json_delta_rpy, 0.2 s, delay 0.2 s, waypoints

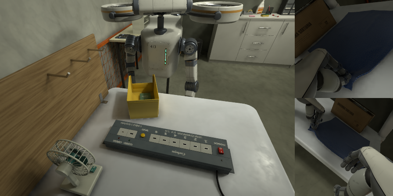R 225 -111 417, 13 21 -97, 96 22 17, 42, tips 15 18 124, 21 76 125, 4 75 125, -12 76 122, -28 78 109. L 380 106 360, 2 -20 -98, -91 40 -11, 0, tips 13 -44 124, 22 -48 125, 2 -53 126, -13 -47 122, -27 -49 110. Camera 959 167 1259, -75 -22 -62, -25 97 -3

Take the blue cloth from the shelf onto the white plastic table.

{"right": {"position": {"x": 0.0, "y": -0.1, "z": 0.1}, "thumb": {"thumb_x": 0.1, "thumb_y": -0.3, "thumb_z": 0.0}, "index": {"index_x": 0.0, "index_y": -0.4, "index_z": 0.2}, "ring": {"ring_x": 0.0, "ring_y": 0.4, "ring_z": 0.0}, "little": {"little_x": 0.0, "little_y": 1.4, "little_z": 0.0}}, "left": {"position": {"x": 3.7, "y": 47.3, "z": 7.4}, "rotation": {"roll": -0.6, "pitch": -0.1, "yaw": 0.1}, "thumb": {"thumb_x": 6.7, "thumb_y": -34.1, "thumb_z": -19.6}, "index": {"index_x": -3.3, "index_y": 19.0, "index_z": -9.2}, "middle": {"middle_x": 2.9, "middle_y": 11.7, "middle_z": -6.2}, "little": {"little_x": 0.0, "little_y": -0.7, "little_z": -0.1}}}
